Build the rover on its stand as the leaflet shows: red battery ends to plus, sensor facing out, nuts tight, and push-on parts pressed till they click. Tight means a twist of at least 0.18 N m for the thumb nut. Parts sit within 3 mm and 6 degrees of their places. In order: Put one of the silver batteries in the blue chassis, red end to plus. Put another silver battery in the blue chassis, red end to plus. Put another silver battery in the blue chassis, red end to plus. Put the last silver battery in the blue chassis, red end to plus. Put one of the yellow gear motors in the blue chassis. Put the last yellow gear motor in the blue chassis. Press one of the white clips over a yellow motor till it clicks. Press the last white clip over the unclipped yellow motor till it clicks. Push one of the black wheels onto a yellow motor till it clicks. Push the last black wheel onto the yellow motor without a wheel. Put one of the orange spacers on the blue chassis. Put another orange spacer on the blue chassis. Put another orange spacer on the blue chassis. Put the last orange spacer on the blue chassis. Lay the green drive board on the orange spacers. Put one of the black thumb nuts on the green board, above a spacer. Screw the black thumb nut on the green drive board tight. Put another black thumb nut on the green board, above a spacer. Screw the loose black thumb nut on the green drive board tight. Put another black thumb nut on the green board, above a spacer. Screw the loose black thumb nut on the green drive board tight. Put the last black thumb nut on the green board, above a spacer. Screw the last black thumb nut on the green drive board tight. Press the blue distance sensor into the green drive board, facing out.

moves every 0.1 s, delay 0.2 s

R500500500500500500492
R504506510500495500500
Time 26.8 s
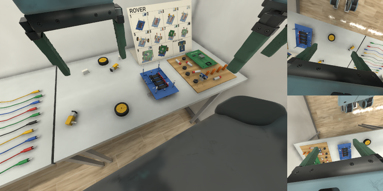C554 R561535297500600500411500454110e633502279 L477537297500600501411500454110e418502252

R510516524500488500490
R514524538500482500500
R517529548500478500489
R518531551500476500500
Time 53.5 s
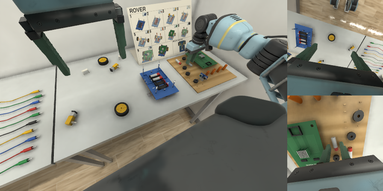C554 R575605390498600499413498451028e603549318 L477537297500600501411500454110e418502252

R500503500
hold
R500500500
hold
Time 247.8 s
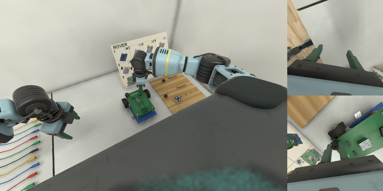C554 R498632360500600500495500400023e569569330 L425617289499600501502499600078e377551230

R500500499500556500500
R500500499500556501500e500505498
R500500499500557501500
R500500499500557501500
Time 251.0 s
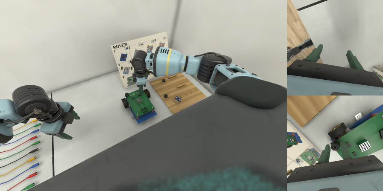C554 R499632359500600500520500402033e570567330 L425617289499600501502499600078e377550230

R500500500500444499500
R499500500500444500500
R500501500500443500500
R500500500500444500500
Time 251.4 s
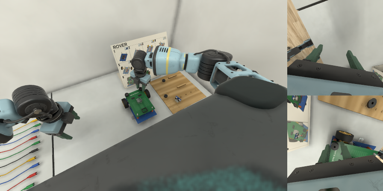C554 R499632359500600500587500451033e569565331 L425617289499600501502499600078e377550230

R500500500500444500500e499493502
R500500500500444500500
R500499500500444500500
R500500499500447499500
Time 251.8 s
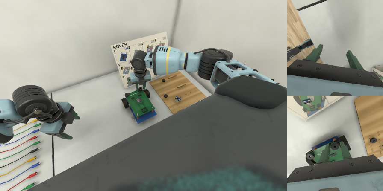C554 R498632359500600500594500534033e569563331 L425617289499600501502499600078e377550230

R500500500500467500500
R500500500500488500500
hold
hold
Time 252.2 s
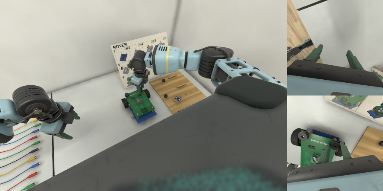C554 R498632359500600500550500587033e569562332 L425617289499600501502499600078e377551230

R500500500500524500467
R500500500500548500500e500501500
R500501500500556501500
R500500501500557501500
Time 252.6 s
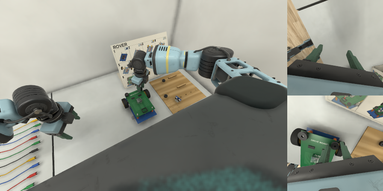C554 R498632359500600500560500580033e569562332 L425617289499600501502499600078e377551230

R500500501500557500500
R500500501500557500500e500503499
R500500501500556500500
R501500501500556500500
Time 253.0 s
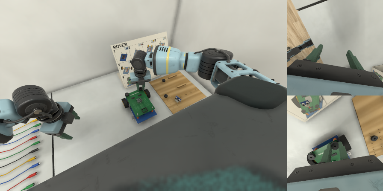C554 R498632359500600500600500508023e569564331 L425617289499600501502499600078e377550230

R501500501500557500500e501504499
R501500500500557500500
R501500500500557500500
R502500500500556500500e501504498
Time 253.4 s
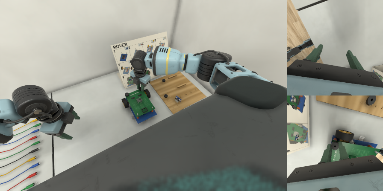C554 R498632359500600500571500430023e569566330 L425617289499600501502499600078e377550230

R502500500500556500500
R502500500500557500500
R501500499500557500500
R501500499500557500500e501504498
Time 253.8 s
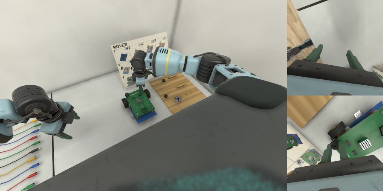C554 R498632359500600500494500400023e569568330 L425617289499600501502499600078e377550230

R501500499500556500500
R501500499500556500500
R501500498500556500500
R500500498500556500500e501505498
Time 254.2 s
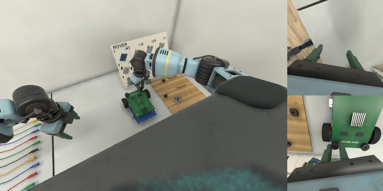C554 R498632360500600500421500439023e569571329 L425617289499600501502499600078e377550230

R500500498500556500500
R500500498500556500500
R499500498500557500500
R499500498500557500500e499507497
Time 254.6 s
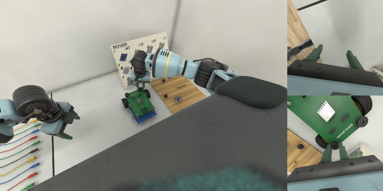C554 R499632360500600500402500519023e569573328 L425617289499600501502499600078e377551230

R499500499500556501500
R499500499500556501500
R499500499500556500500e498508496
R499500500501548500510
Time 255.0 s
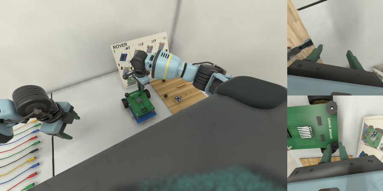C554 R499632359500600500450500587023e569577326 L425617289499600501502499600078e377550230

R499500500501509500500
R499499500500467500500
R499499500500447500500
R499500499500444500500e503489505
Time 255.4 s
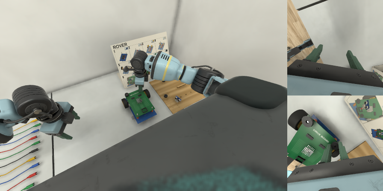C554 R499632359500600500503500600023e568580325 L425617289499600501502499600078e377550230

R500500500500444500500
R501500500500443500500
R501500500500443500500
R500500500500443499500
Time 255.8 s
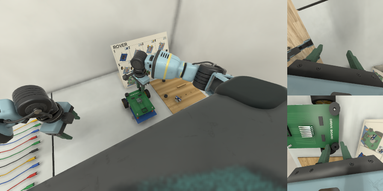C554 R498632359500600500429500571033e569576327 L425617289499600501502499600078e377550230

R500500500500444500500e500490504
R500500500500444500500
R501500500500444499500
R500500500500443499500
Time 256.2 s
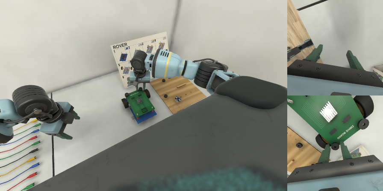C554 R498632359499600500400499493033e569573328 L425617289499600501502499600078e377550230

R500500500500444500500
R501500500500444500500e501492503
R501500500500443499500
R500500501500444499500
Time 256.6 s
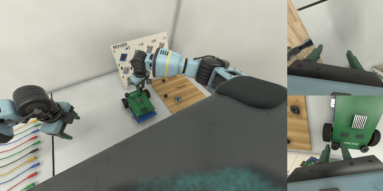C554 R498632359500600500440500420033e570570329 L425617289499600501502499600078e377551230

R500500500499444500500
R500500500500444500500
R500500500500444500500e500493503
R500500500500443500500
